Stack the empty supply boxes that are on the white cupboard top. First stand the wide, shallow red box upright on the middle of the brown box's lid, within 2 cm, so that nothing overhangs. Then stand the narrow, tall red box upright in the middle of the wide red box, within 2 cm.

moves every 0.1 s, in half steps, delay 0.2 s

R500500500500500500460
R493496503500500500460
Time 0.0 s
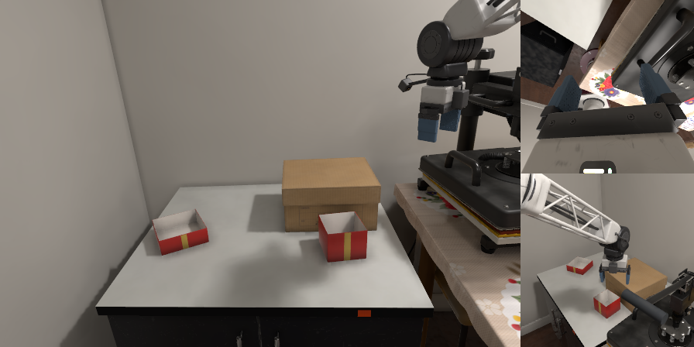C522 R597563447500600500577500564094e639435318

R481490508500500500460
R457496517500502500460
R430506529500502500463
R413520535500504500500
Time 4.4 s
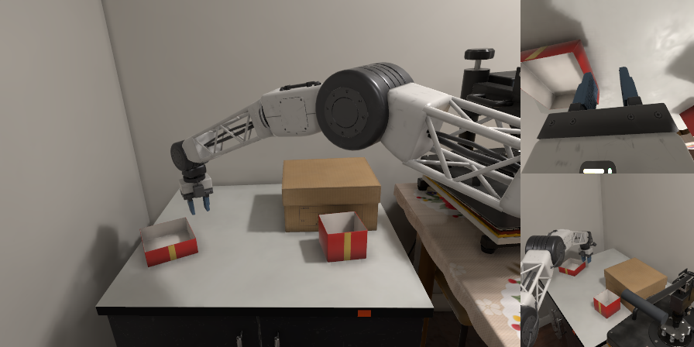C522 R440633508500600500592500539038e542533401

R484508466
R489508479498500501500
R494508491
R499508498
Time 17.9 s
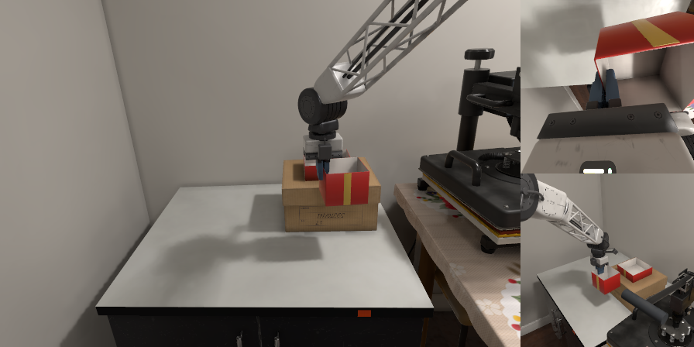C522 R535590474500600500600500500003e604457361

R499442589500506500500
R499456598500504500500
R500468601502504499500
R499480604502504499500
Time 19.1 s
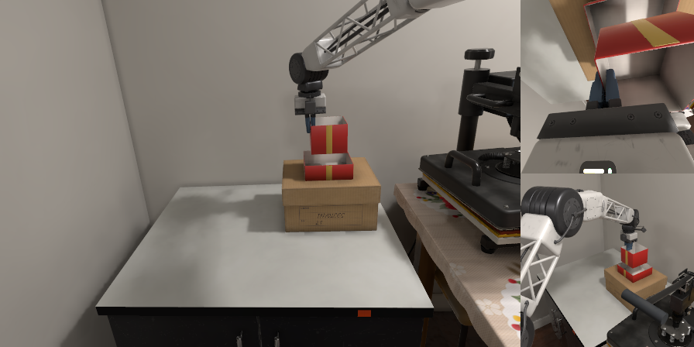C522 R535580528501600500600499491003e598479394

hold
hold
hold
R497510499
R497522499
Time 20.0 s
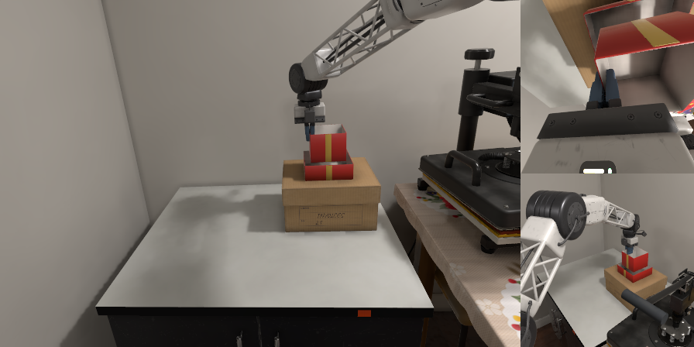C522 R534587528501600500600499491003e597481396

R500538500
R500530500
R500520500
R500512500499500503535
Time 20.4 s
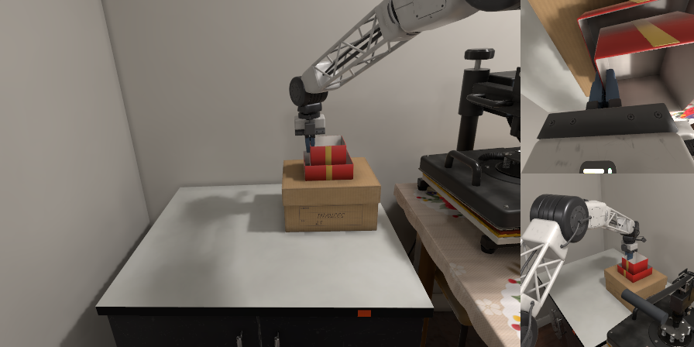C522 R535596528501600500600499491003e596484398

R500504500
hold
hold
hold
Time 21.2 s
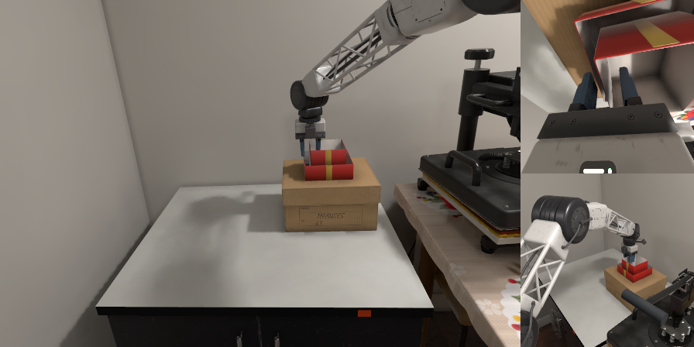C522 R535598528500600500600500491038e596485399

hold
R500484500
R500464500499500498540
R500434500502500499540
R499412498500500500540
R504396490500500500540
R512400476499500498540
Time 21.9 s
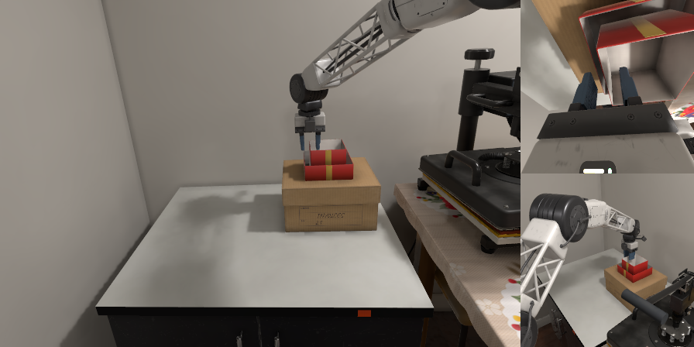C522 R535588528500600500600500491038e597481395

R521410455500500500540
R528430441500500500531
R527454448
R518474465
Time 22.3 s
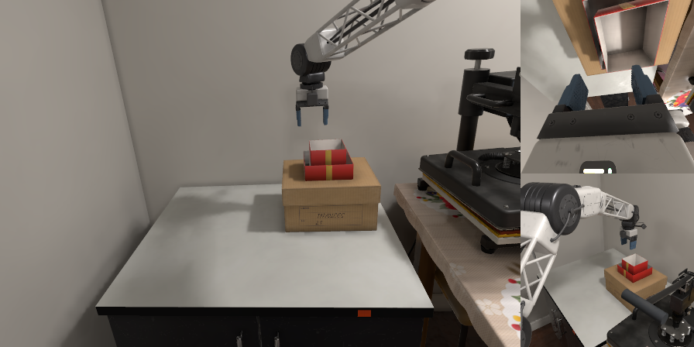C522 R537570523500600500600500491077e601473388

R510492481
hold
hold
hold
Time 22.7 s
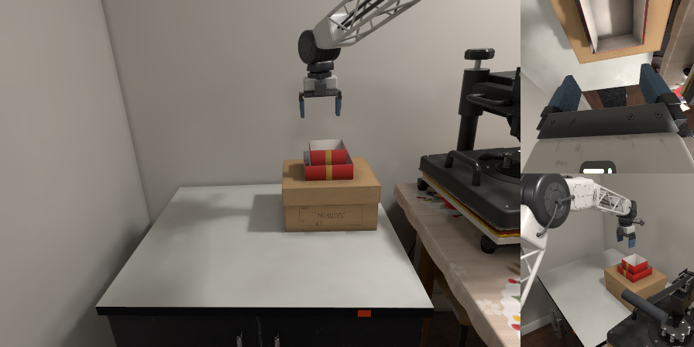C522 R541563515500600500600500491094e605465380

hold
hold
hold
hold
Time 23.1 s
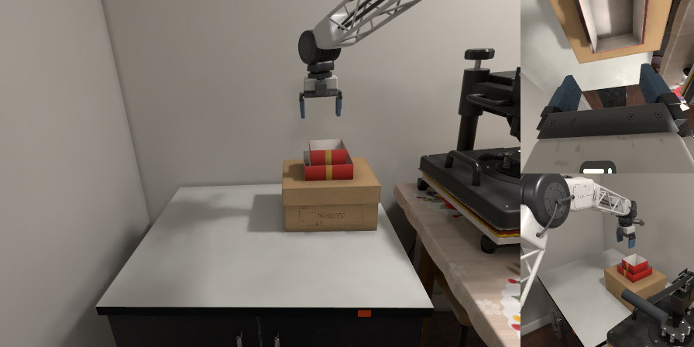C522 R541563514500600500600500491094e605466380

hold
hold
hold
hold
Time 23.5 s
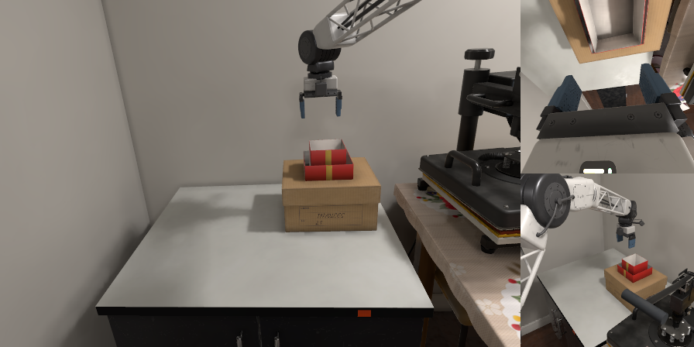C522 R541563515500600500600500491094e605466380

done
